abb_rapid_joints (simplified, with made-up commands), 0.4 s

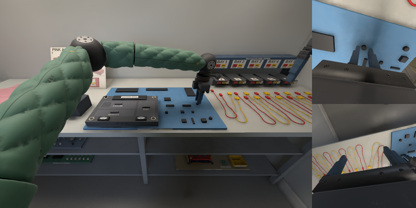R joints 6 111 16 119 -61 98 -147, 524 -511 1104, 0 0 -100, 0 100 0, 110. L joints 106 4 -101 86 -74 81 -10, 729 -246 892, 0 -1 -100, -100 0 0, 25. Torso joints 477. Head 0 33. Camera 149 -6 1256, 83 0 -56, 0 -100 -1
T_ROB_R: MoveAbsJ [6.0,110.6,16.0,119.0,-61.3,98.0,-147.2], v10, fine, tool0;
T_ROB_R: g_MoveTo 110.0;
T_ROB_L: MoveAbsJ [105.7,3.8,-100.8,85.8,-73.7,81.2,-10.5], v10, fine, tool0;
T_ROB_L: g_MoveTo 25.0;
Set_torso [477.4];
Set_head [0.1,33.5];

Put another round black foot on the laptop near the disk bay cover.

T_ROB_L: MoveAbsJ [105.0,3.7,-101.3,86.0,-74.4,80.4,-10.2], v40, fine, tool0;
